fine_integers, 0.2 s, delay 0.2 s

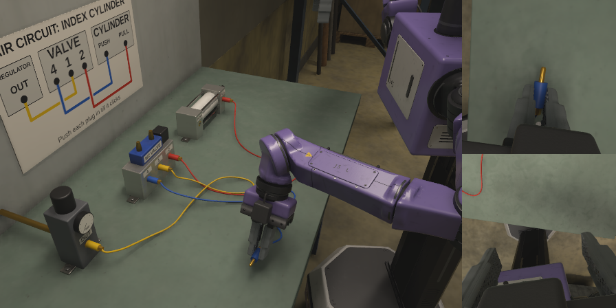R 335 -124 1230, 0 0 -100, 0 -100 0, 94. L 486 409 907, 17 33 -93, 90 -44 0, 13. Base. Camera 513 947 1529, 4 -81 -58, -100 -5 0
33541,-12442,122995,31413,38,22,9400,48616,40907,90732,-24618,-15402,-4788,1338,0,0,0

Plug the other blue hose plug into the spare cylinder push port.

33522,-12547,122976,31423,40,27,9400,51664,27497,94344,-27780,-10282,-5412,17,-2,0,0
